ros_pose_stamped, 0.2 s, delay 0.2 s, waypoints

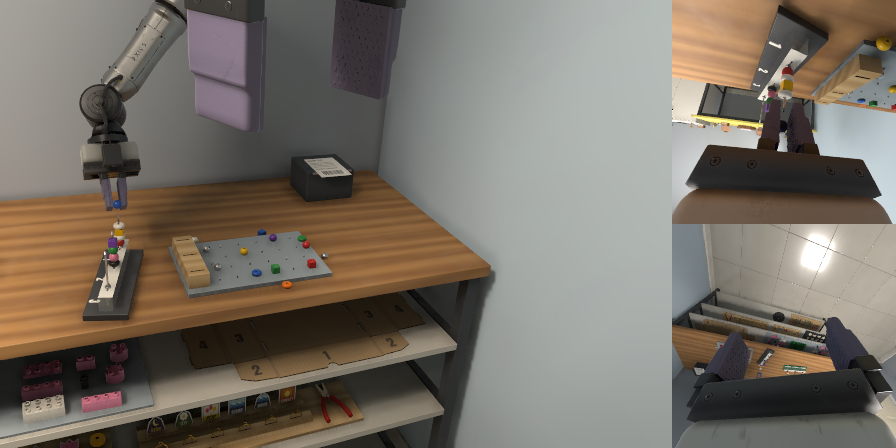R 632 -125 528, 0 0 -100, 0 -100 0, 94. L -76 213 119, 51 -26 -82, 46 89 0, 13. Base. Camera 855 -385 610, -54 73 -43, 78 62 8
right_pose: {position: {x: 0.6323, y: -0.1250, z: 0.5280}, orientation: {x: 1.000, y: 0.000, z: 0.000, w: 0.000}}
right_gripper: {position: 0.0940}
left_pose: {position: {x: -0.0761, y: 0.2134, z: 0.1194}, orientation: {x: 0.225, y: 0.927, z: -0.071, w: 0.292}}
left_gripper: {position: 0.0126}
base: {forward: 0.0000, left: 0.0000, turn_left: 0.000}

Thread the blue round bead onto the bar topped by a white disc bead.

right_pose: {position: {x: 0.6323, y: -0.1249, z: 0.5283}, orientation: {x: 1.000, y: 0.000, z: 0.000, w: 0.000}}
left_pose: {position: {x: -0.0762, y: 0.2137, z: 0.1134}, orientation: {x: 0.227, y: 0.928, z: -0.072, w: 0.286}}
left_gripper: {position: 0.0001}
base: {forward: 0.0002, left: 0.0002, turn_left: -0.001}
